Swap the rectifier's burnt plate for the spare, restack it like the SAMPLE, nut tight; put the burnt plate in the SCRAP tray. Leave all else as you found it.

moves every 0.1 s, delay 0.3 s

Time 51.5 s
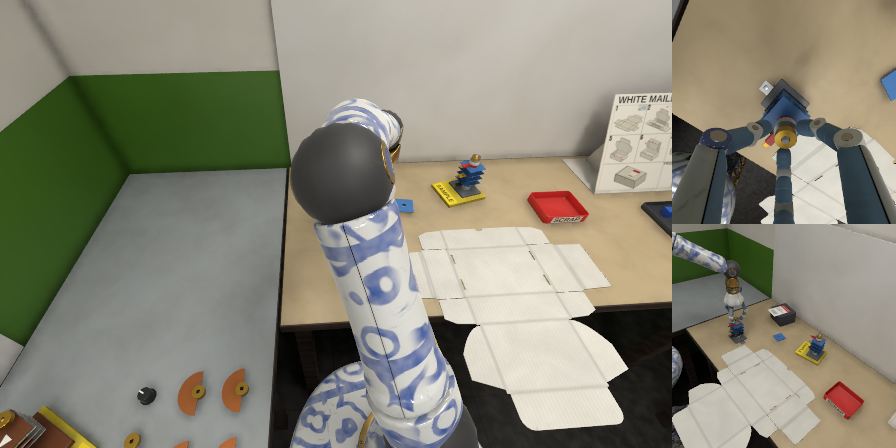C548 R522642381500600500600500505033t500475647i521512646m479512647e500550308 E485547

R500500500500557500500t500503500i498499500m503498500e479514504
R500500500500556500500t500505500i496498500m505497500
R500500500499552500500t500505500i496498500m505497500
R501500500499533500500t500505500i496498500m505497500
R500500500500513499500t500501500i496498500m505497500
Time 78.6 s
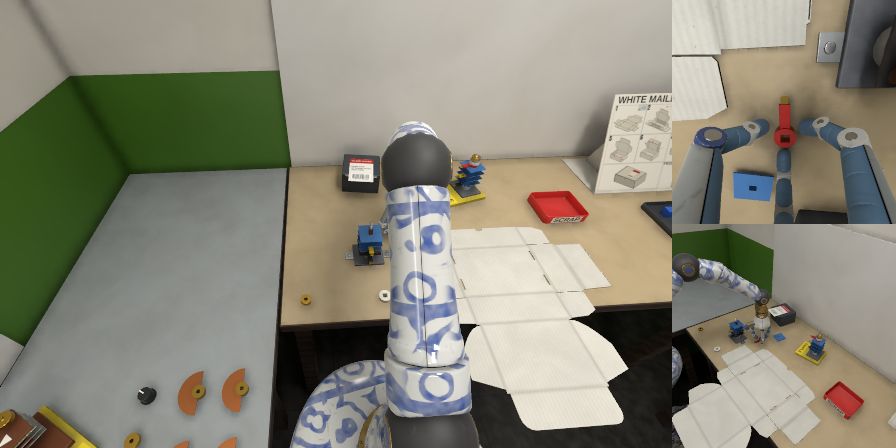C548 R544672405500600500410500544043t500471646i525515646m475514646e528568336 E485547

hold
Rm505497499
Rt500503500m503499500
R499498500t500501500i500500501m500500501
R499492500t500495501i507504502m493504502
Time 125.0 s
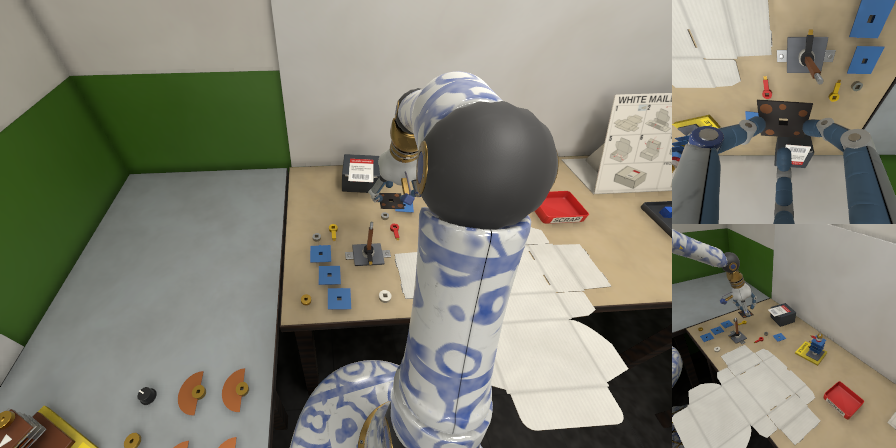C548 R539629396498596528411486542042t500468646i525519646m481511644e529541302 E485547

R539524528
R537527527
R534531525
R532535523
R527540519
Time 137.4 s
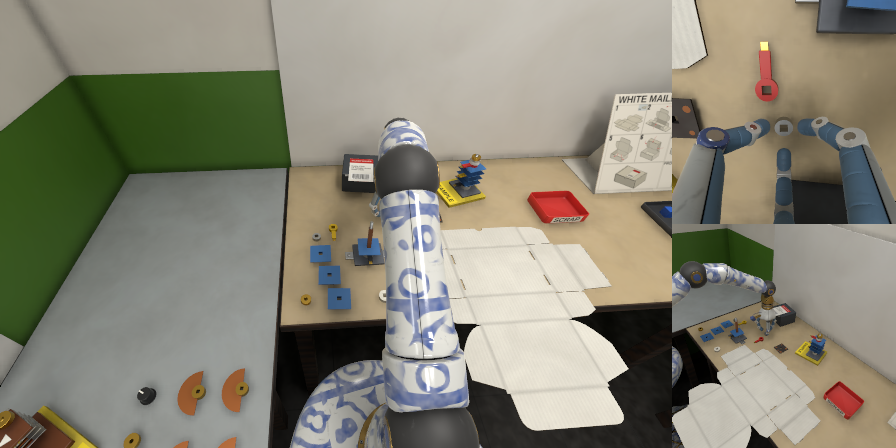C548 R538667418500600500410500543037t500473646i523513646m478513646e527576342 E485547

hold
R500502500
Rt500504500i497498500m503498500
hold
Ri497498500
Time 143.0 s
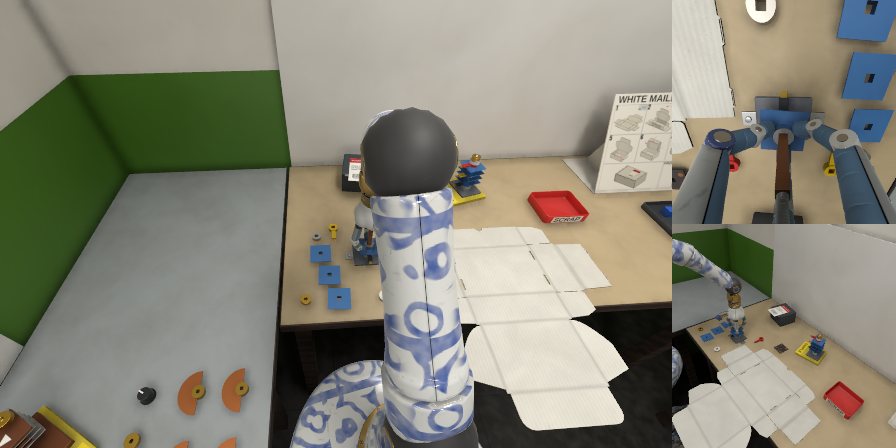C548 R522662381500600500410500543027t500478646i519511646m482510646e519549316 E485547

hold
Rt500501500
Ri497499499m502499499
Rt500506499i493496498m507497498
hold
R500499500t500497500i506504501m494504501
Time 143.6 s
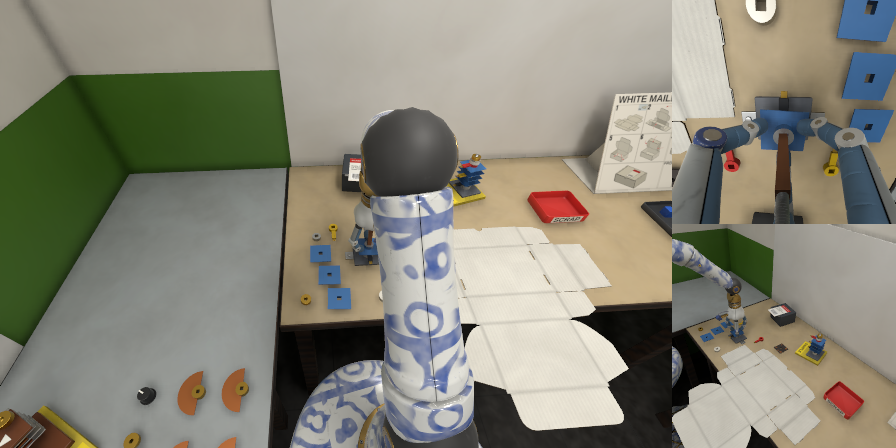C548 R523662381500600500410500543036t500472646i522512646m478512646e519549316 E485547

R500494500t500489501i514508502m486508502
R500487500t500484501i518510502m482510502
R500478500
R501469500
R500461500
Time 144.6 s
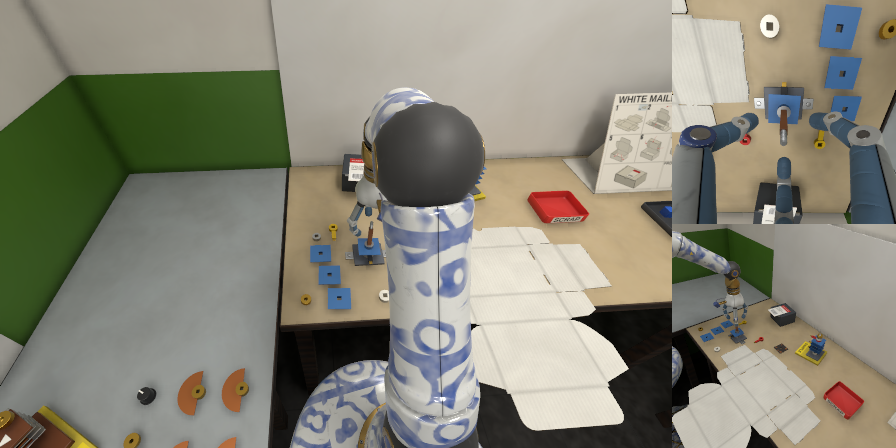C548 R523638381500600501410500543066t500459647i536520647m465521647e520543306 E485547

R476506460507502501500
R475518461507502500500
R476526463507502500500
R478530465508502500500
R481536469508502500500
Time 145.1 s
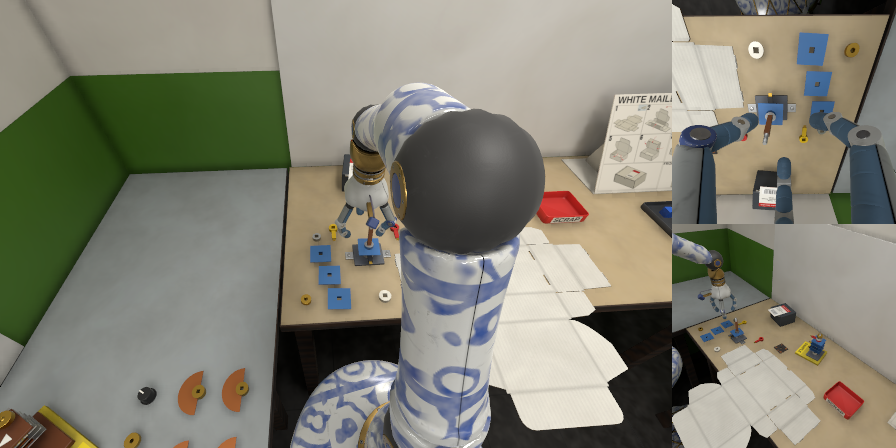C548 R513635367500599511411495545066t500459647i536520647m464521647e523536288 E485547

R484540475507502501500
R488542482507501501500
R492540488506501500500
R496530493504501500500
R499520497503501501500
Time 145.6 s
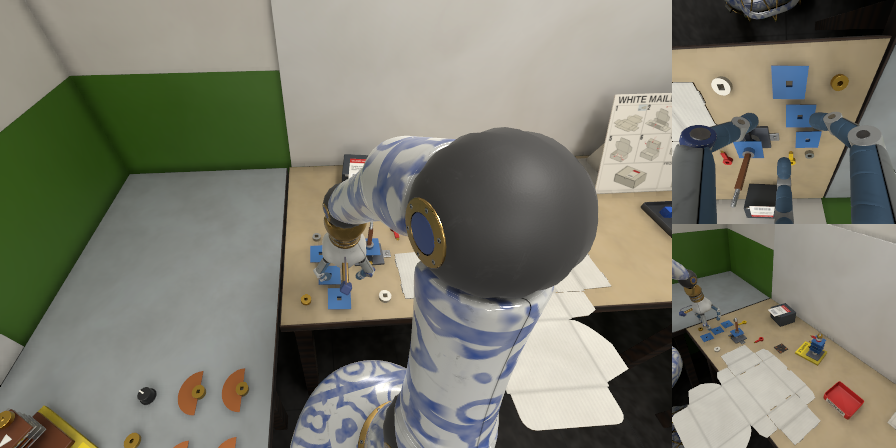C548 R504654353500597525413488547066t500459647i536520647m464521647e522535283 E485547

R500510499
R500503500500500500500
hold
hold
R500504500
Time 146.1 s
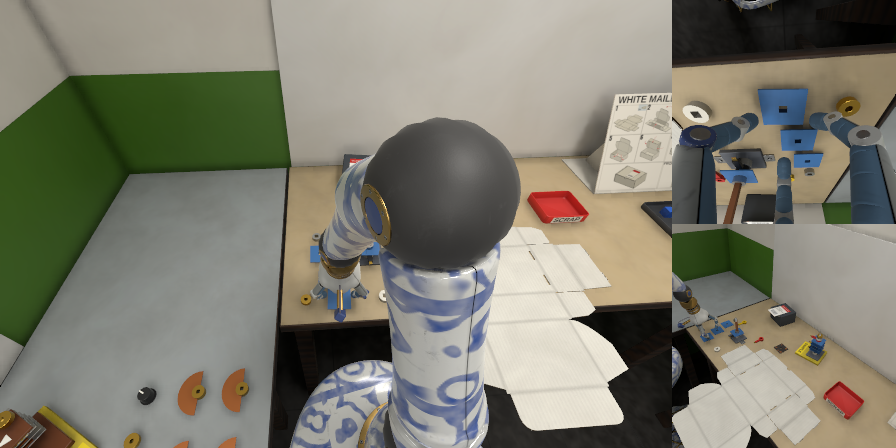C548 R502664351500596529413485548066t500459647i536520647m464521647e517537288 E485547

R500509500
R500512500
R501511500
R501506500
hold
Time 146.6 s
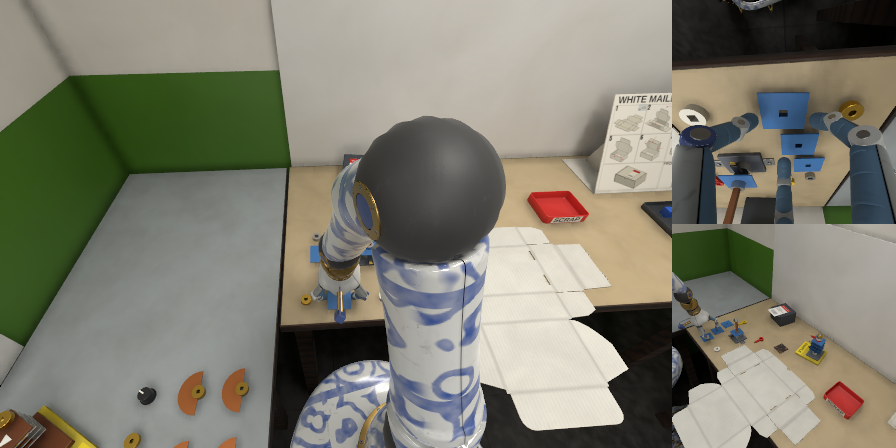C548 R502667351500596529413485548066t500459647i536520647m464521647e515538291 E485547

hold
Rt500506500i495497500m505497500
Rt500511500i490494500m510494500
Rt500512500i489494500m511494500
Rt500504499i494496499m505497499
Rt500507498i490493497m508495497
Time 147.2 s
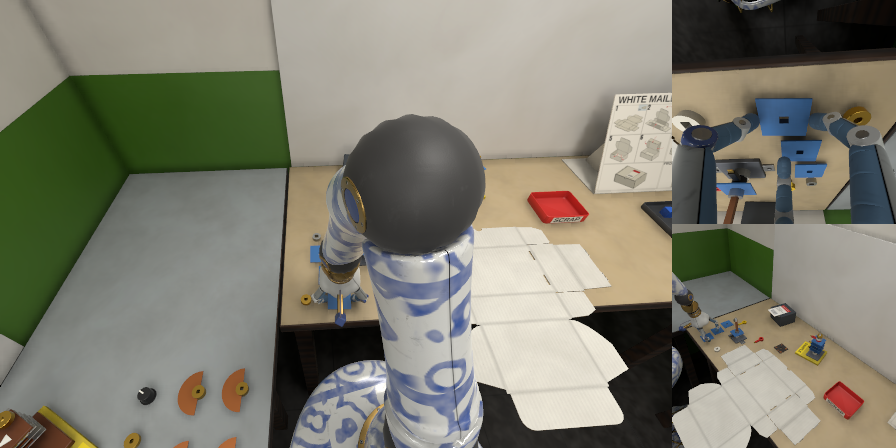C548 R503669351500596529413485548057t500464647i532519647m469518647e514539292 E485547

Rt500508497i490493496m507496497
R500498500t500508498
R500491500
R501479502500499500500
R503467504500498500500
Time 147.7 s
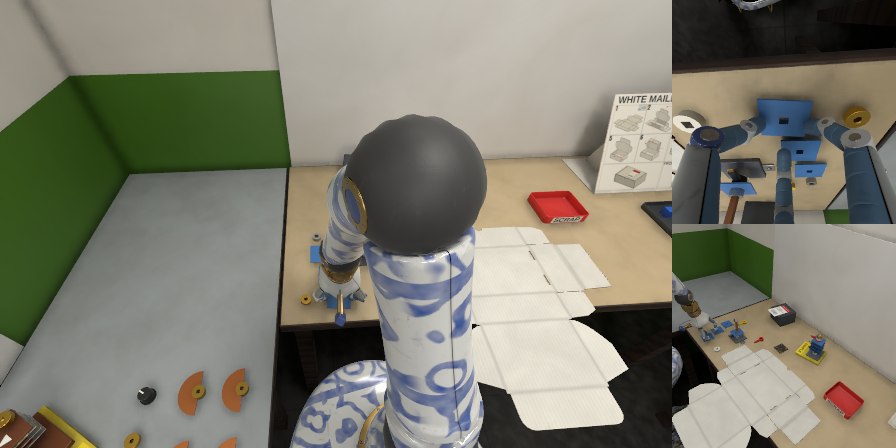C548 R503668351500596529413485548042t500468646i525519647m480512644e514538292 E485547

R506459510500497500500
R510455518500497500500
R514456526500497500500
R518460532500496500500
R521466536500496500500
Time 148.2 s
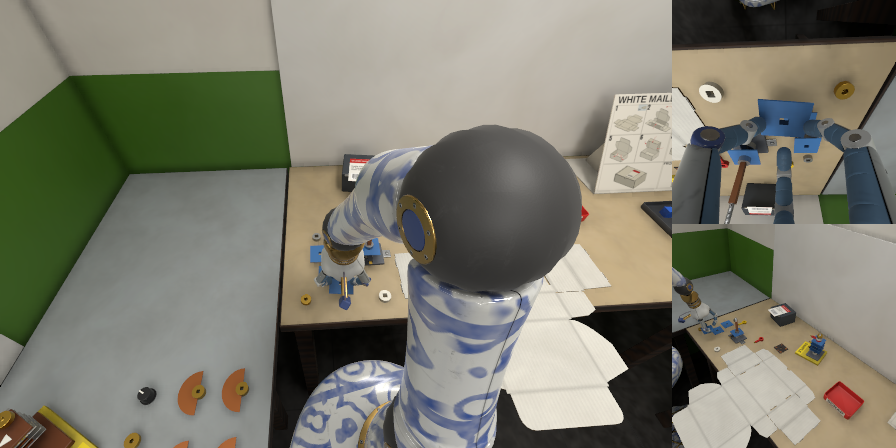C548 R505651355499596529412485544041t500468647i525520646m481511644e524535281 E485547

R523472540500496500500
R524478541500497500500
R524485541501497500500
R520494534501497500500
R513504522
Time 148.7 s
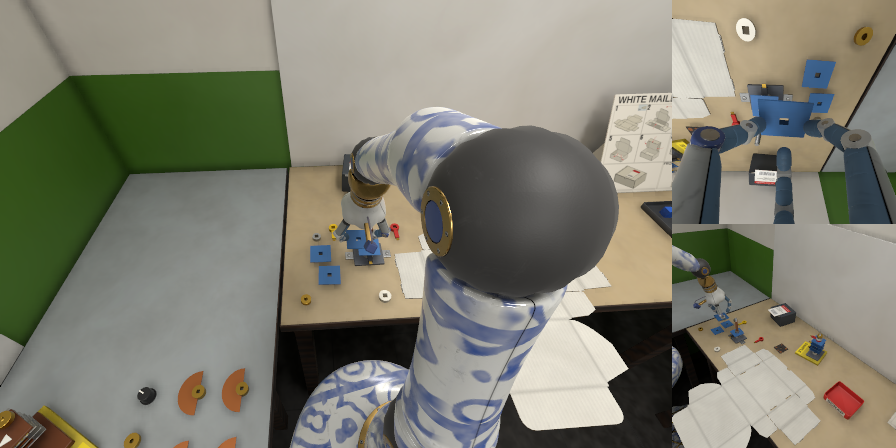C548 R516634374496596528409485538041t500468647i525520646m481511644e525535285 E485547

R506507510
R502504503
R501501500
hold
hold
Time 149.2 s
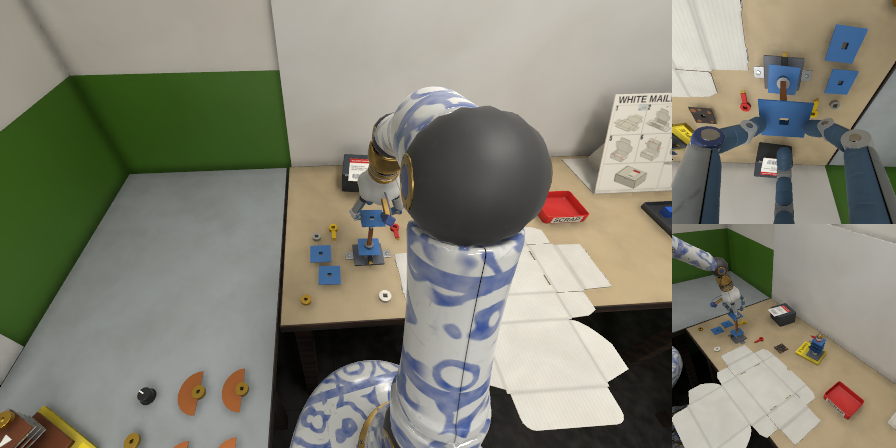C548 R522634384496596529408485535041t500468647i525520646m481511644e524538293 E485547

R500500501501499500500
R500502501
R500506501501500500500
R500510500
R500512500
R500513500
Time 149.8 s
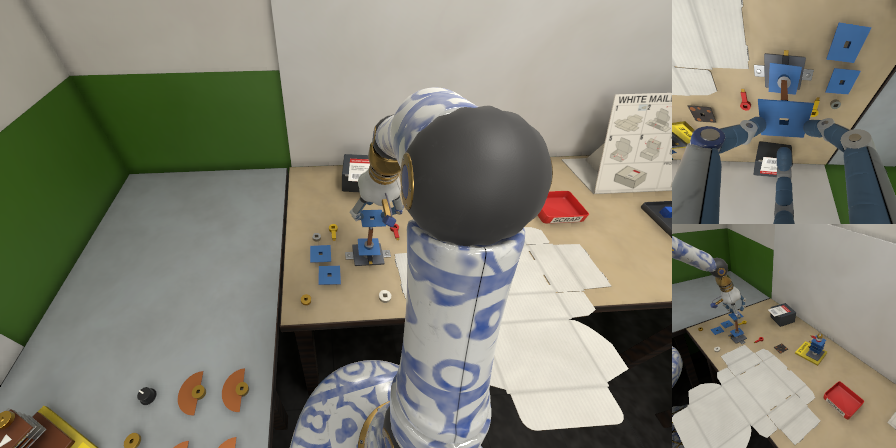C548 R522635385495595530407485535041t500468647i525520646m481511644e524538294 E485547

R500514500
R500515500
R500518500
R500522501
R500526501
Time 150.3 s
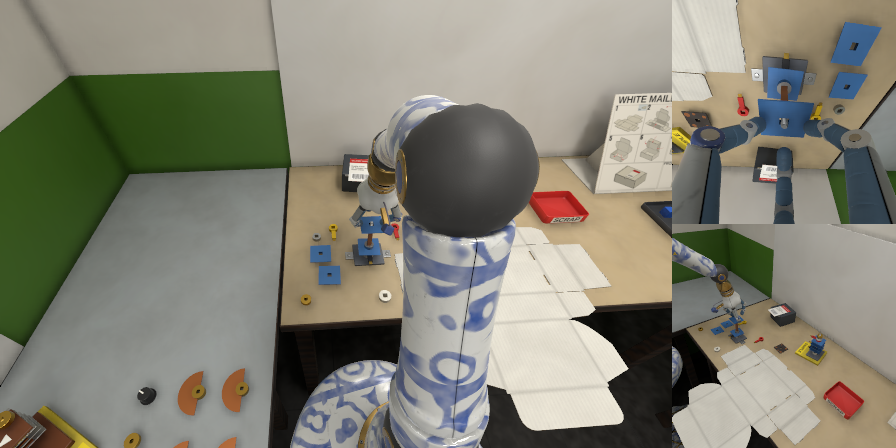C548 R522642385496595530408485535041t500468647i525520646m481511644e523539297 E485547

R500527501
R500522501500503500500
R500514501500506500500t500507498i493492497
R500506500501505500500t500503499i497494498m496502501
Rt500496500i504498500m489506503
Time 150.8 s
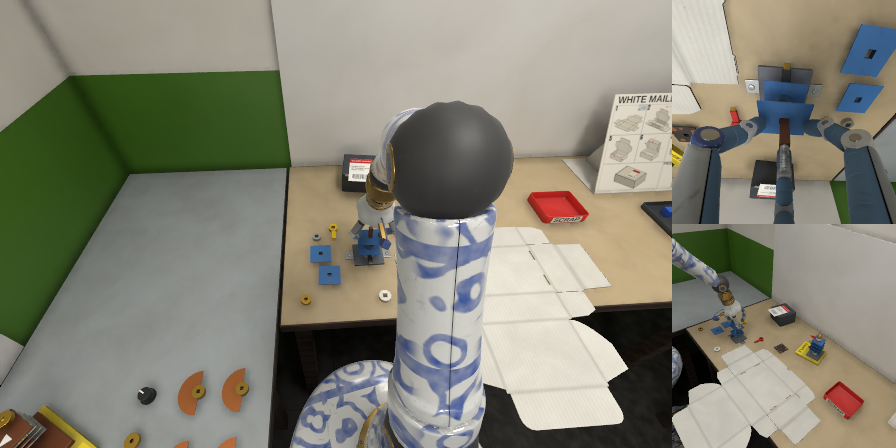C548 R522654385496595530408485535041t500468647i525519647m481511644e522542304 E485547

Rt500492500i509501500m485509503
Rt500491500i510502500m488507501
Rt500491500i510503500m493504500
Rt500495500i505501500
Rt500499500i501500500
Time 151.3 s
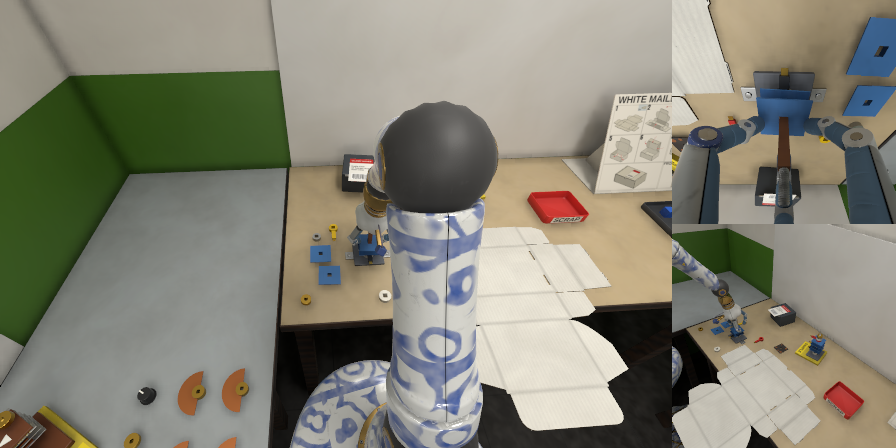C548 R522657385497595531410485540056t500463646i530519646m470518647e521542305 E485547

Rt500501500
Rt500502500i499500500
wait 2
R500494500t500502500i498499500m502499500
R500486500t500508500i493496500m507496500e497497492
R500474500t500512500i490494500m510494500
R500464501t500511500i490494500m509495500
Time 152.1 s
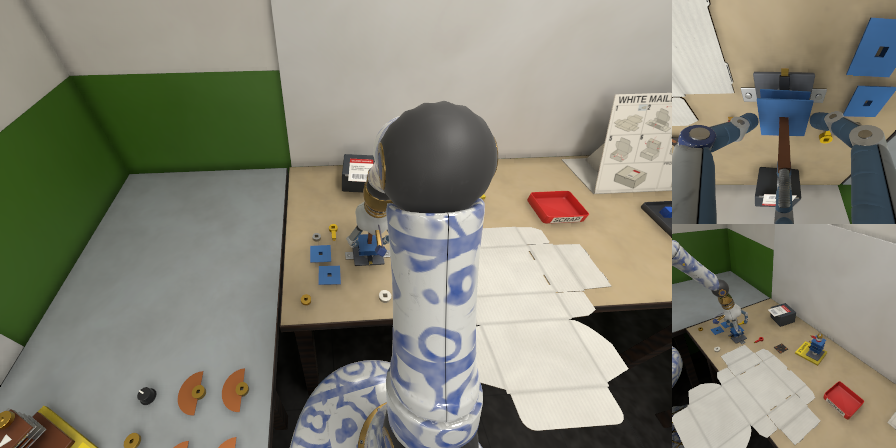C548 R522656385497595531410485540066t500459646i536520646m465520646e521542304 E485547

R501456501t500503499i496498499m504498499
R499454501499500500500t500501500i499500500m501499500
R492460507497500500500i499500500m501499500
R484471515495500499500t500505499i495497499m505497499
R473494524493500499500t500501500i499500500m501499500
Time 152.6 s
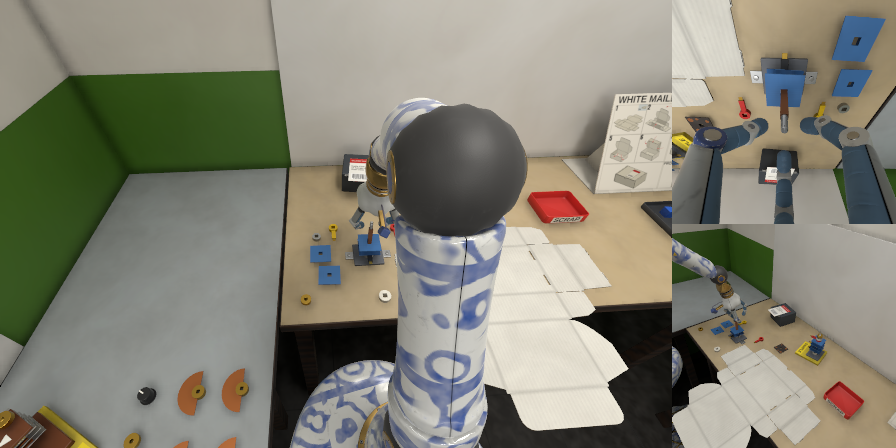C548 R522637385497595531410484540043t500470646i526515646m475515646e523538294 E485547

R467515529492501499500t500501500i499499500m501499500
R467531531492501500500t500504499i495497498m505497498
R470537528492501500500t500501500i499500500m501500500
R475543523492501500500t500499501i501501501m498501501
R479547519491500500500
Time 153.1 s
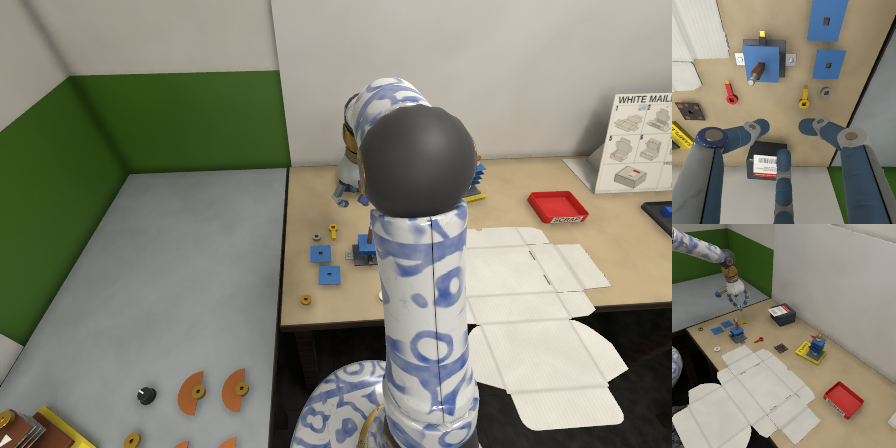C548 R509636397499598518410491543036t500474646i523513645m478512646e515546309 E485547

R485548514492500500500
R491545509493500500500
R496535504496500500500e492524519
R499524501498501500500
R500512499
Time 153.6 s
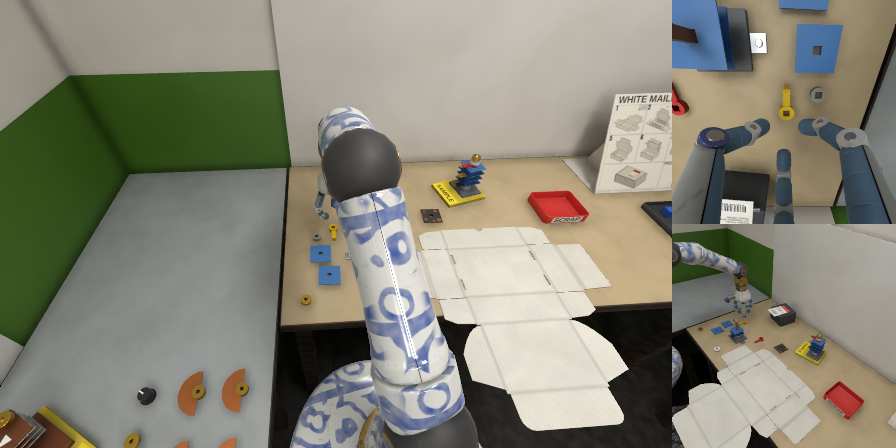C548 R499660405500600502410499544038t500473647i523514646m477513646e508564330 E485547

R500504500500500500500
hold
R500499500
hold
hold
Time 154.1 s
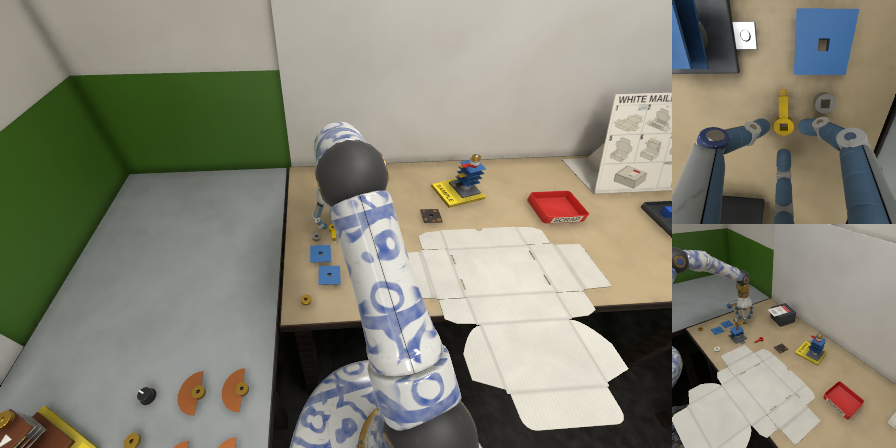C548 R499667406500600500410500545038t500473647i523514646m476513646e506569332 E485547

hold
R501499500
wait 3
R500505499
R500511499
R499513499
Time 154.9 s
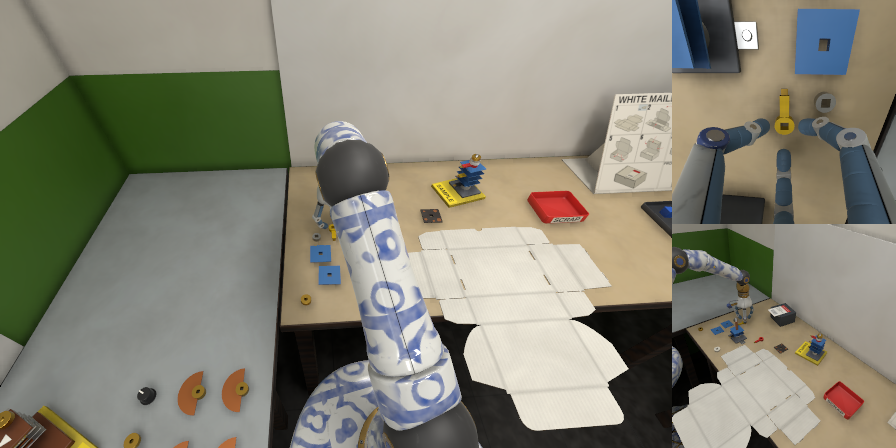C548 R499666406500600500410500545038t500473647i523514646m476513646e506568332 E485547

R499511499
R500507499
hold
Rt500499500
Rt500503500i498498500m502499500
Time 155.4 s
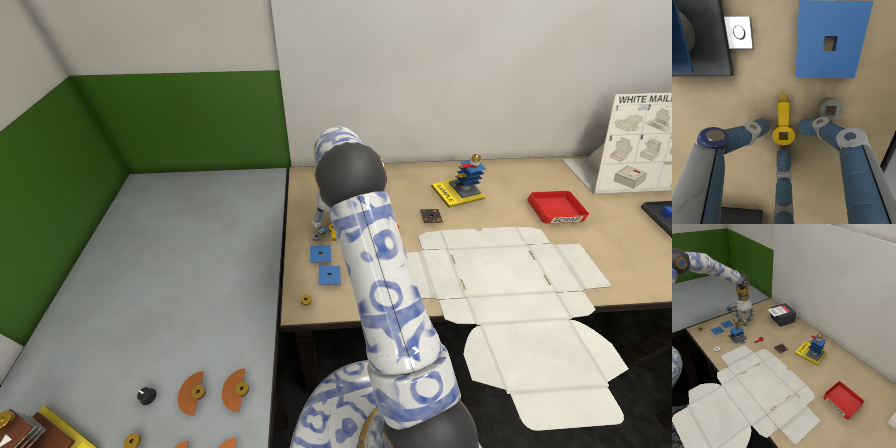C548 R499671405500600500410500545038t500473647i523514646m477513646e506570334 E485547

Rt500505500i496497500m504498500
hold
Rt500505500i496498500m504498500
Rt500505500i496498500m504498500
Rt500505500i496498500m504498500
Rt500506500i496498500m504497500
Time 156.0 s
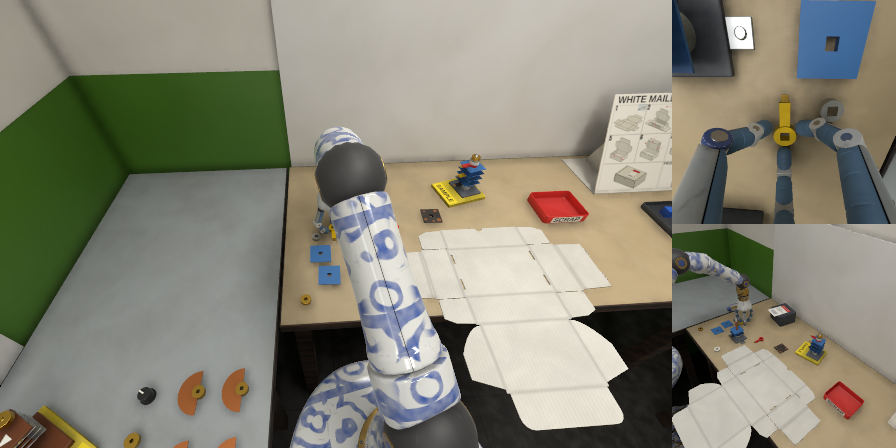C548 R499671405500600500411500545030t500477647i520511646m480512646e506570334 E485547

Rt500506500i496497500m504497500
Rt500502499i498499499m501499499
Rt500505497i494496497m506497497
R498502500t500507496i493496496m507496496
R499496500i494496497
R499487500t500506498
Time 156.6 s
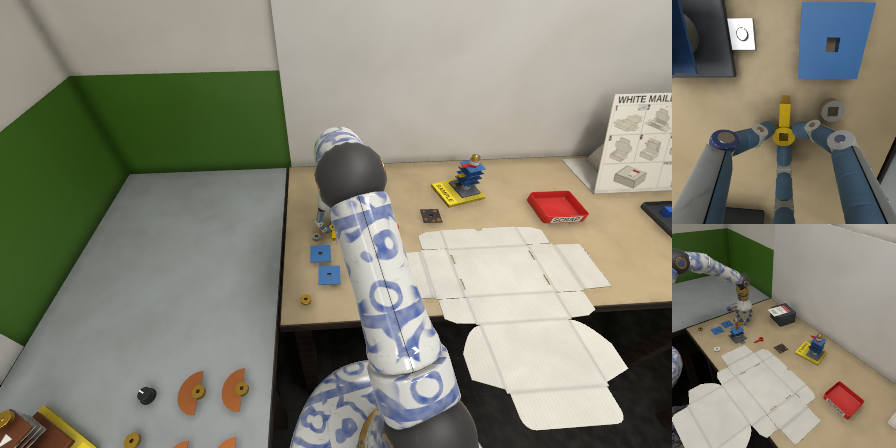C548 R499671405501600500411501545023t500480647i516510647m483510647e505570334 E485547

R502474499
R504464496500501501500
R509458491
R514455486
R520457481499501499500
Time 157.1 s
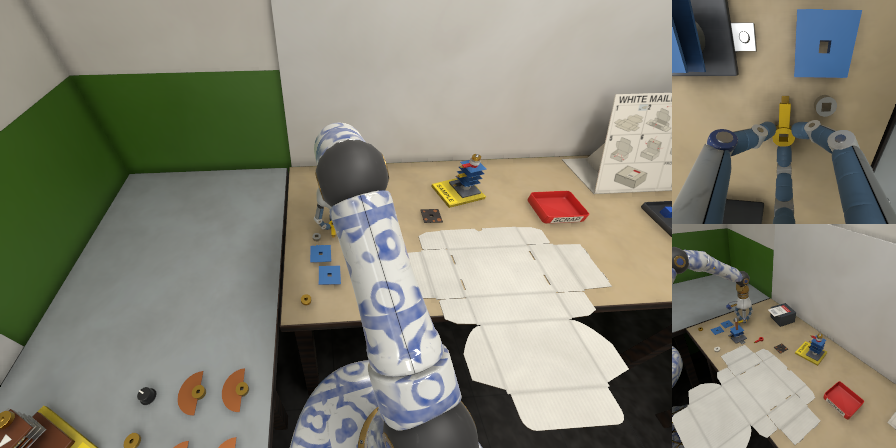C548 R499664405500600500411500545022t500481647i516509646m484510646e507565330 E485547

R524460477
R528466473500501500500
R531471470500501500500
R532479469499501500500
R530487472
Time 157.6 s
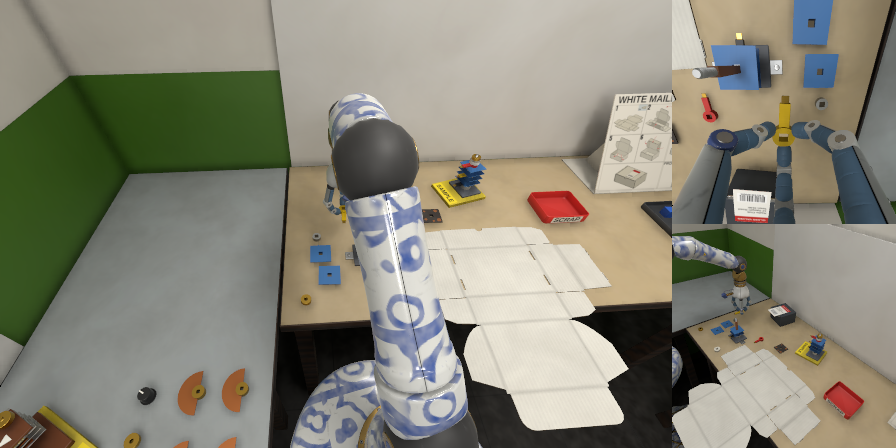C548 R509642396500600501411500546022t500481647i516509646m484510646e514550316 E485547

R521498480499501500500
R512506488
hold
R501502499499500499500
hold
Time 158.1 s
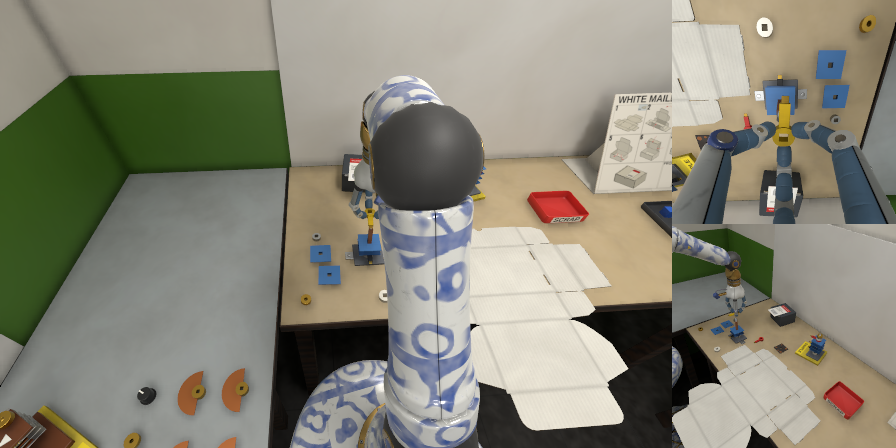C548 R522635382499600501412499548022t500481647i516509646m484510646e520543306 E485547

hold
hold
R500502500500495500500
R499504499500491500500
R499507499
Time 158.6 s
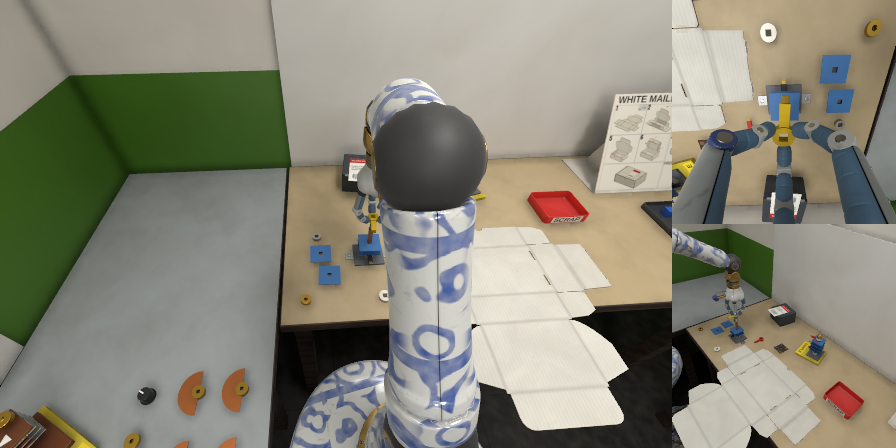C548 R523636382500600500412500548022t500481647i516509646m484510646e520543306 E485547

R500509500
R500511500
R500513500
R500514500
R500514500e495503505
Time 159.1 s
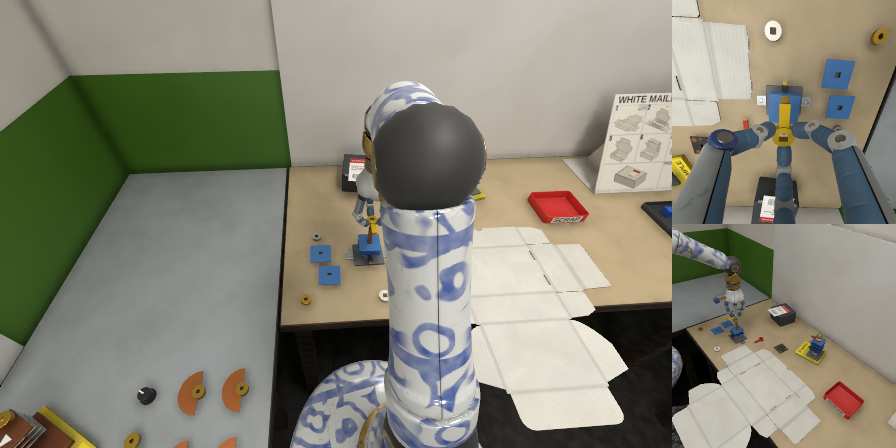C548 R523639381500600500409500541022t500481647i516509646m484510646e520544307 E485547

R500516500
R500519500
R500522500
R500523500
R500520500
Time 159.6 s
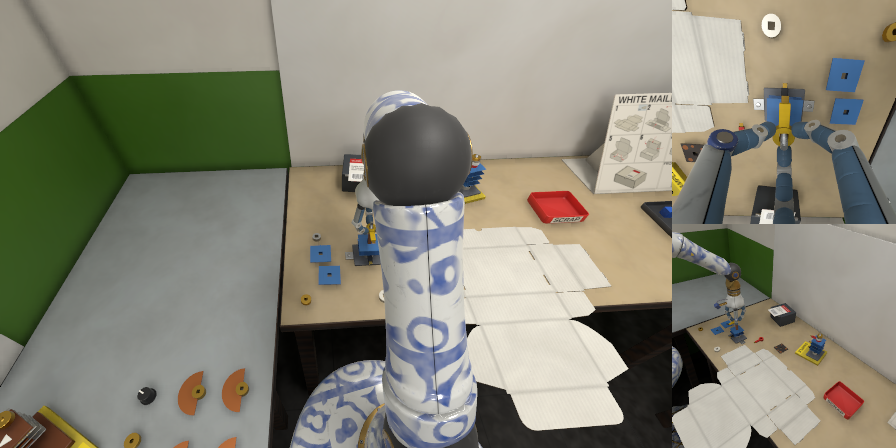C548 R523648381500600500409500541022t500481647i516509646m484510646e518546311 E485547

R500513500t500504498i495497498m504497498
R500506500t500501499i498499499m501499499
Rt500499500i501500500m499500500
Rt500499500i501501500m499501500
Rt500498500i502501500m499501500
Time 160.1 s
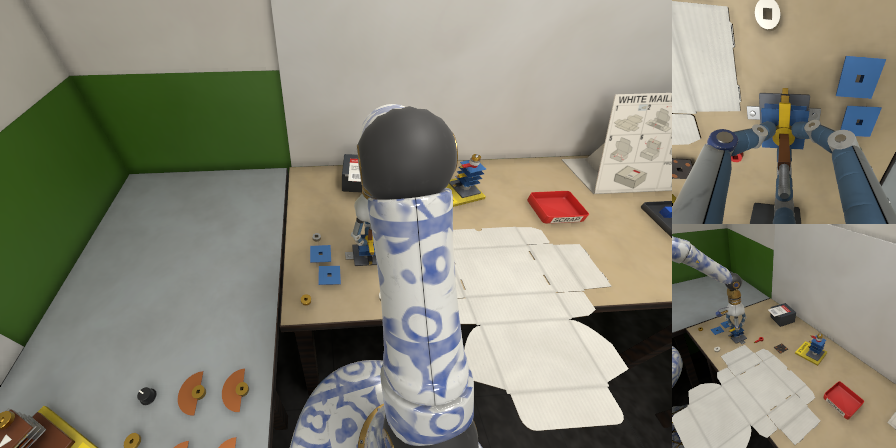C548 R523657381500600500409500541022t500481647i516509646m484510646e518548315 E485547

Rt500497500i502501500m498501500
Rt500494500i505503500m495503500
Rt500492500i507504500m494503500
Rt500493500i505503500
Rt500495500
Rt500499500
Rt500502500
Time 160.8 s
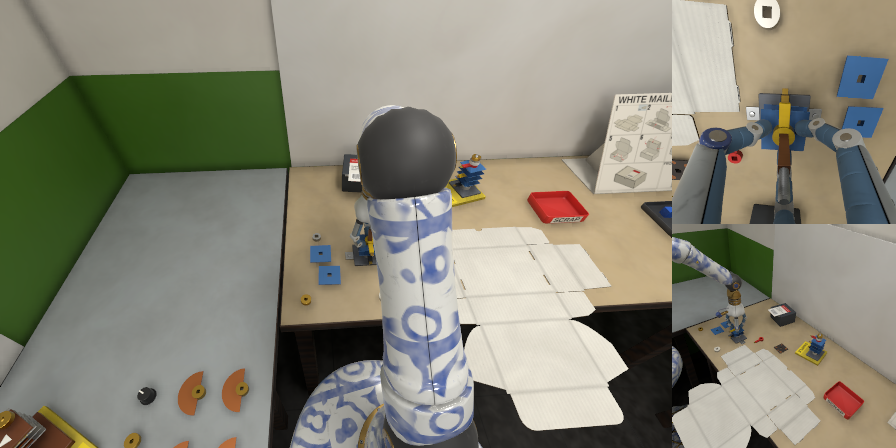C548 R523657381500600500409500541037t500473646i522513646m478513646e518548315 E485547

Rt500503499i497498499m503498499
Rt500505499i493496498m507496498
Rt500505499i493496498
R500499500t500496501i506503501m493504501
R500494500t500488501i513508502m486508502
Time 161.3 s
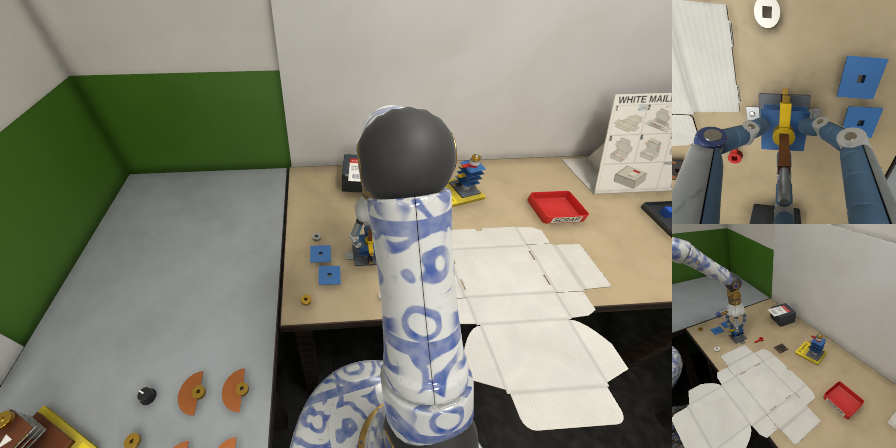C548 R523657381500600500409500541037t500472646i522513646m478513646e518548315 E485547

R500487500t500485501i516509502m484509502
R500477500m489506501
R500468500t500495500
R500459500
R499456500501499500500
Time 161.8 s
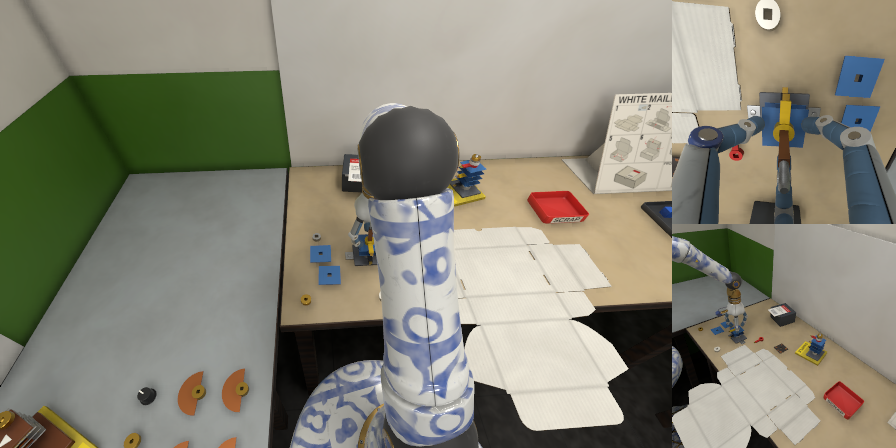C548 R523654381500600500409500541058t500462647i531518647m468518647e518547312 E485547

R490461501502500500500
R478472501504501501500
R465493503506501501500
R458511504507501501500
R456524505508502501500
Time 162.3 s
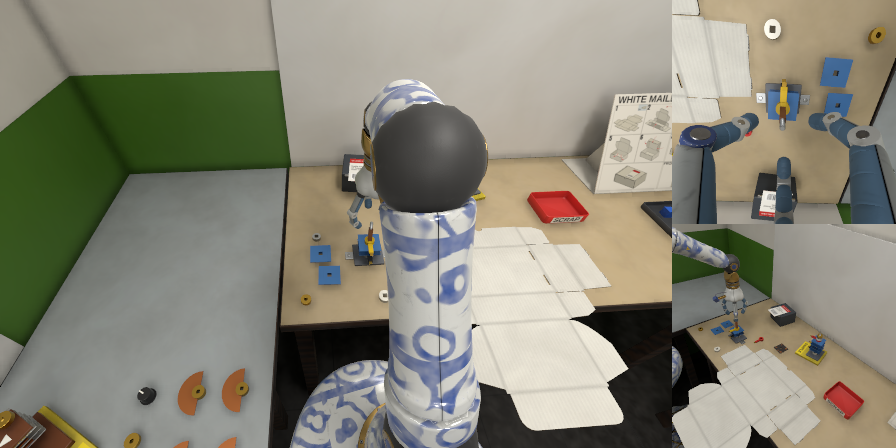C548 R520633382500600502409499541065t500459647i535520647m465520647e519542303 E485547

R458531504509502501500
R464537502509502501500
R471541502509501501500
R479543502509501501500e480510508
R486542500508501501500
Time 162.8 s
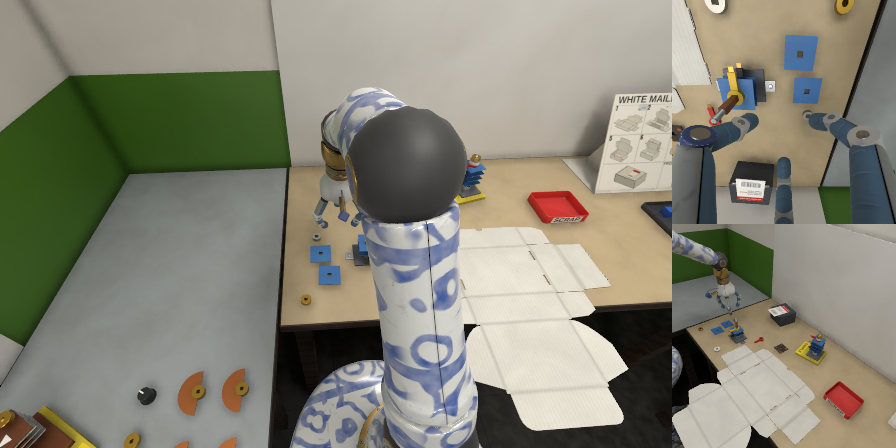C548 R498642384499599516410492543065t500459647i535520647m465520647e512543304 E485547

R494533499505501500500
R499522500503501500500
R500510500
hold
hold
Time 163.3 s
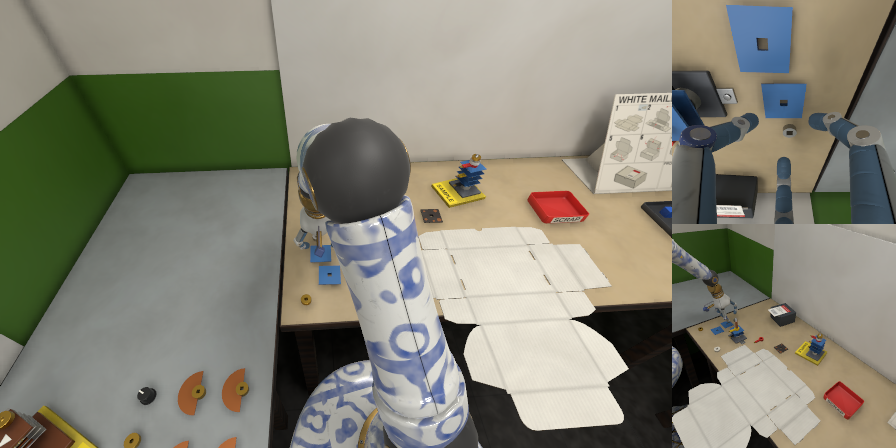C548 R490662385499596528411486543065t500459647i535520647m465520647e504548308 E485547

R501500500
R501501500
R500505500
R500509500
R500511500
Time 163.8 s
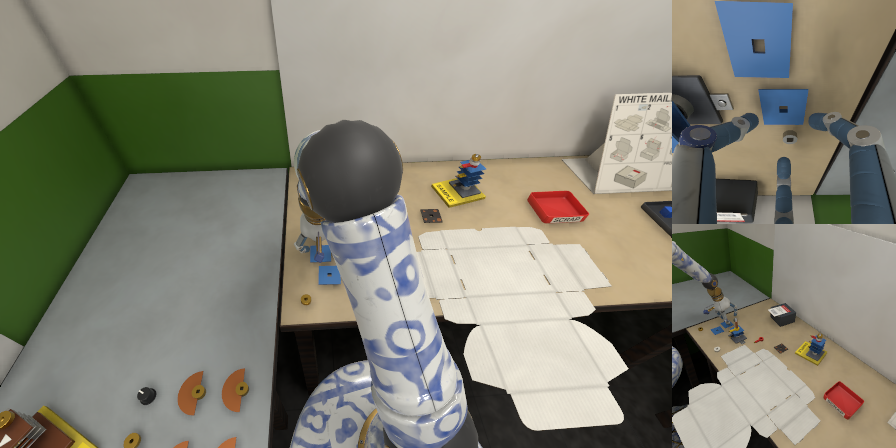C548 R490664385499596529411486544065t500459647i535520647m465520647e504548308 E485547

R501511500
R501507500
hold
hold
Rt500503500i497498500m503499500
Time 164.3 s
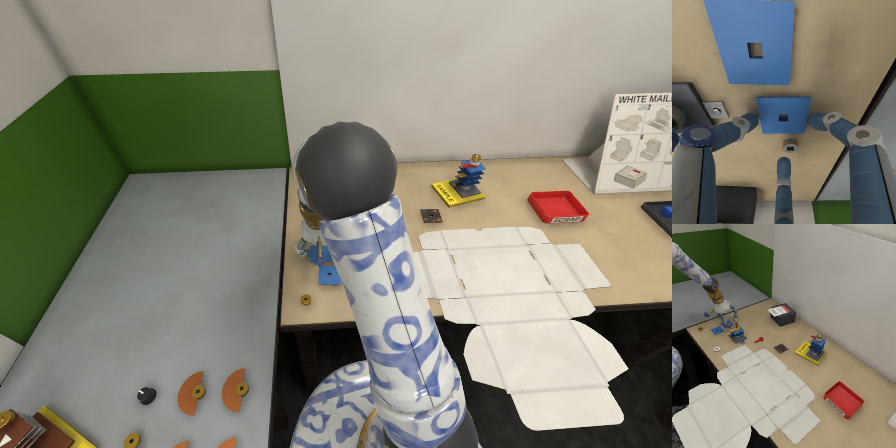C548 R490669385499596529411486544065t500459647i535520647m465520647e503550311 E485547

Rt500508500i492496500m508496500
Rt500512500i490494500m511494500
Rt500501499i497498499m502499499
Rt500508498i490493497m508495497
Rt500508498i490493497m509495497
R500500500m508495498
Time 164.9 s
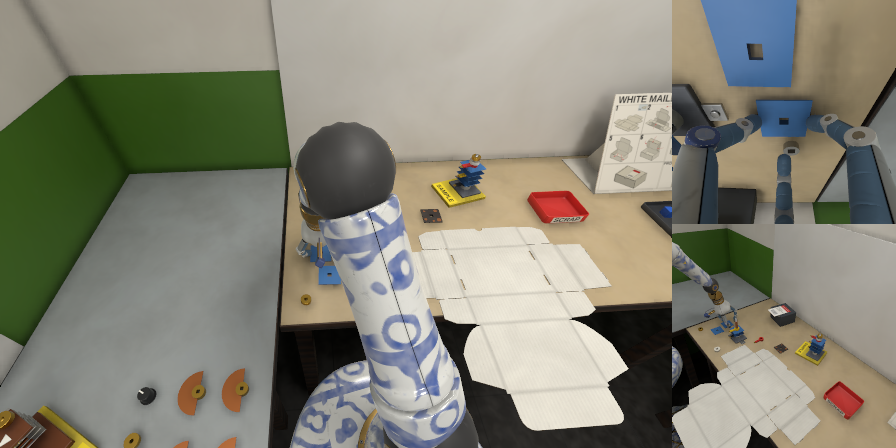C548 R490668385499596529411486544050t500467647i529518647m473516647e503550311 E485547

R500494500
R500486500
R502474500501499500500i493491497
R504465500
R510457500500498500500
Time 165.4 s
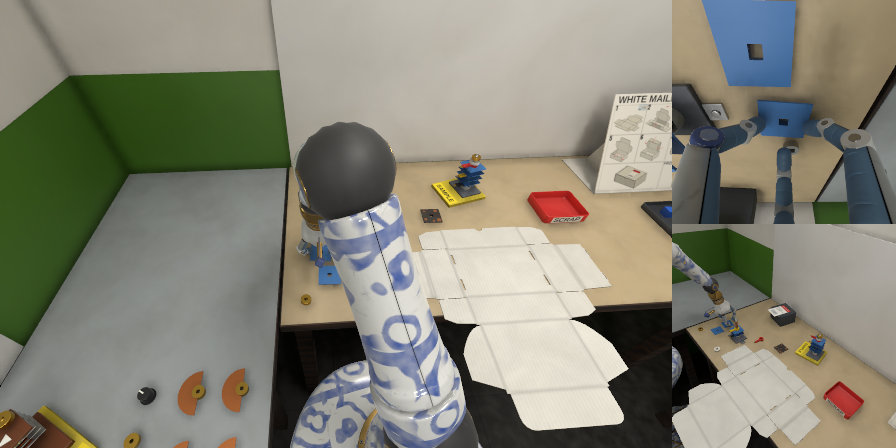C548 R490667385499596529411486544041t500468647i525519647m481511644e504549309 E485547

R516454500499497500500
R524455500
R531459500500498500500
R538465500500497500500
R542472499500497500500
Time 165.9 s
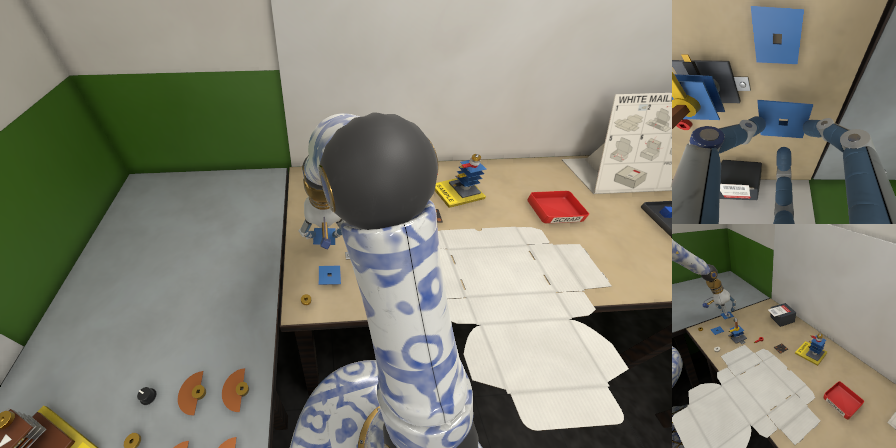C548 R495646385497596529410485540041t500468647i525519647m481511644e513541299 E485547

R543482499500498500500
R541492499500498500500
R530502500
R516508500
R506507500
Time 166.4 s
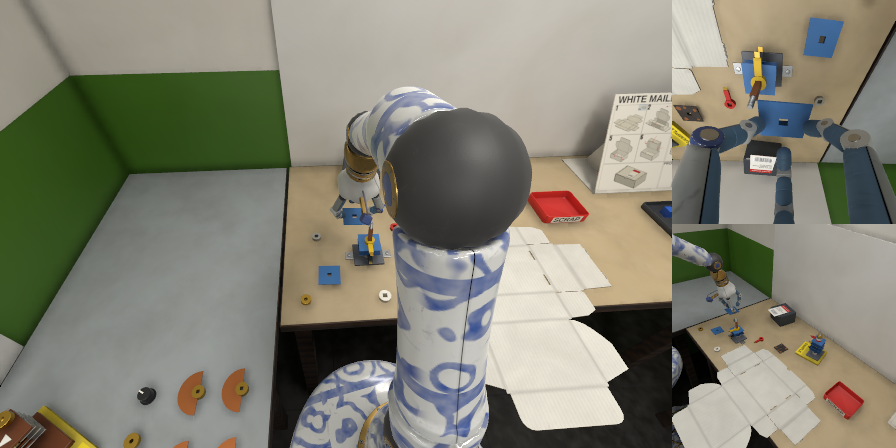C548 R516632384496595529408485536041t500468647i525519647m481511644e523537292 E485547

R501503500
hold
hold
R500500500
hold
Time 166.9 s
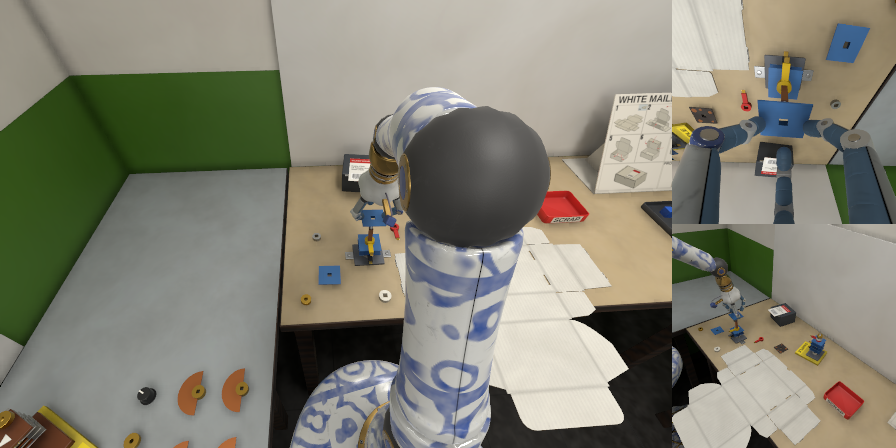C548 R523634384496596529408485536041t500468647i525519647m481511644e524537293 E485547

R500500500500499500500
R499501500501498500500
R499504500501498500500
R499508500
R500512500
R500514500
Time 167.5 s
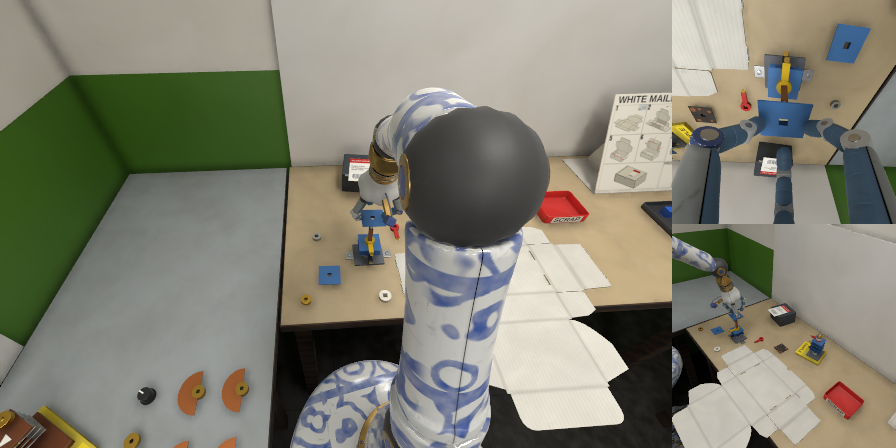C548 R522634384495595530407485534041t500468647i525519647m481511644e524538293 E485547

R500515500
R500515500
R501518500
R500523501
R500523501500502500500
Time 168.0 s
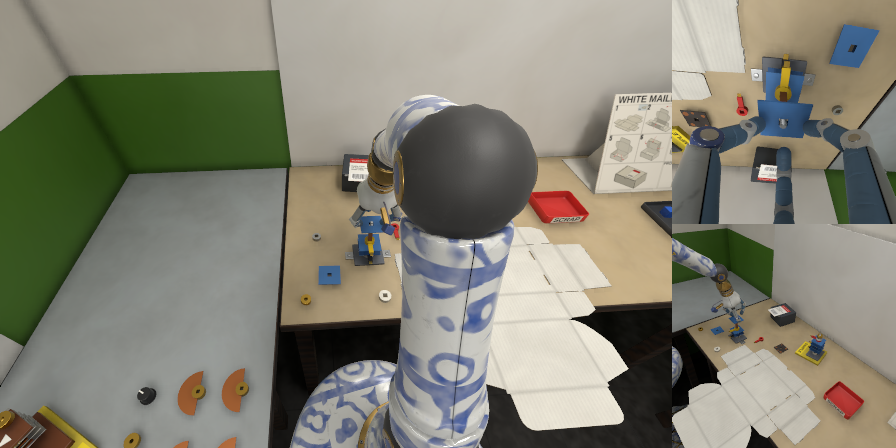C548 R522641384495595530407485533041t500468647i525519647m481511644e523539297 E485547

R500518501501505500500
R500511500501506500500t500506498i494493497m498501500
Rt500500499i501497499m493504502
R500501501t500494500i508501500m486508503
Rt500492500i510502500m486508502
